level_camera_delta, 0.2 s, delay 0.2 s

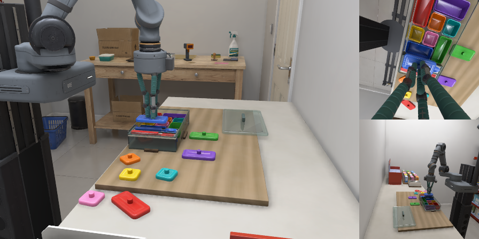R -89 294 911, 0 100 0, 64 0 77, 11. Base. Camera 409, 0 33 95, 100 0 0

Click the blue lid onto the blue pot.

R499505521500499500489 B500500500
